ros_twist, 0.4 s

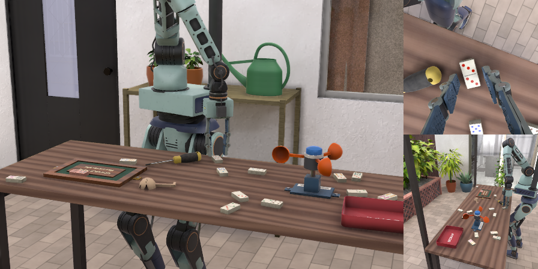R 128 296 43, 0 -1 -100, -78 63 -1, 46. Base. Camera 1741 1423 590, -78 -58 -24, -60 80 0

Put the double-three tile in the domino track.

twist: {linear: {x: -0.001, y: 0.000, z: -0.031}, angular: {x: 0.00, y: 0.00, z: 0.00}}
gripper: {position: 0.046}
cmd_vel: {linear: {x: 0.000, y: 0.000}, angular: {z: 0.000}}
